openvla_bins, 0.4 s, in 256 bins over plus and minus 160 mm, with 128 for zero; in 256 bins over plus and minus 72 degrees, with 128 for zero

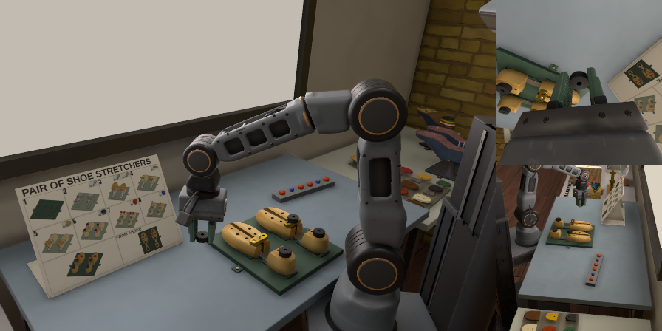R -101 151 868, -6 92 39, -100 -8 5, 28. Base. Camera 600, 5 -92 -40

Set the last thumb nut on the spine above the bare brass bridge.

193 117 163 130 88 111 49 128 128 128
